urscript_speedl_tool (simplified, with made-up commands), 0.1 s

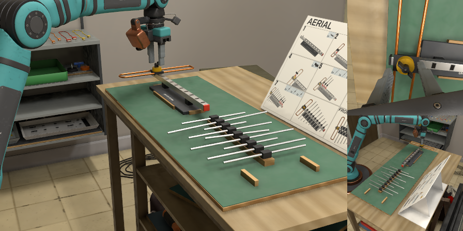R -70 400 1641, 0 100 0, 67 0 -74, 43. Base. Camera 502, -1 35 94, 100 3 0

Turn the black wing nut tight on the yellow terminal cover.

speedl(in_tool([0.000, -0.004, 0.005, 0.00, 0.00, 0.00]), a=5)
rq_move(246)
set_base([0.000, 0.000, 0.00])
